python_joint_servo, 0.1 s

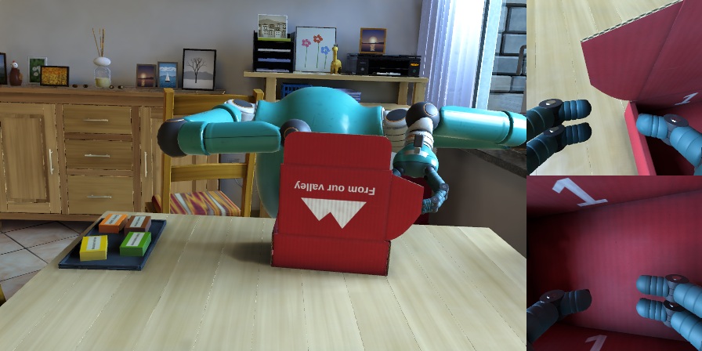R joints 113 45 -66 104 -101 79 -7, 526 35 31, 20 28 -94, 3 -96 -28, 38, tips 0 -28 129, 12 27 130, -12 27 131. L joints 98 87 -49 130 -118 71 -28, 574 210 133, 71 -15 -69, -20 -98 1, 38, tips 0 28 130, 12 -27 130, -12 -27 130. Torso joints 309. Base. Camera 1553 61 422, -96 -14 -24, -15 99 3
right.servo_j([1.967, 0.794, -1.155, 1.814, -1.755, 1.373, -0.116])
right.gripper.move(0.038)
right.move_thumb(0.000, -0.028, 0.129)
right.move_index(0.012, 0.027, 0.130)
right.move_middle(-0.012, 0.027, 0.131)
left.servo_j([1.707, 1.526, -0.857, 2.268, -2.054, 1.239, -0.489])
left.gripper.move(0.038)
left.move_thumb(0.000, 0.028, 0.130)
left.move_index(0.012, -0.027, 0.130)
left.move_middle(-0.012, -0.027, 0.130)
torso.move(0.309)
base.move(0.000, 0.000, 0.000)

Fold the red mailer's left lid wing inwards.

right.servo_j([1.928, 0.785, -1.160, 1.785, -1.750, 1.340, -0.150])
right.move_middle(-0.012, 0.027, 0.130)
left.servo_j([1.702, 1.556, -0.864, 2.253, -2.046, 1.181, -0.539])
left.move_middle(-0.012, -0.027, 0.131)
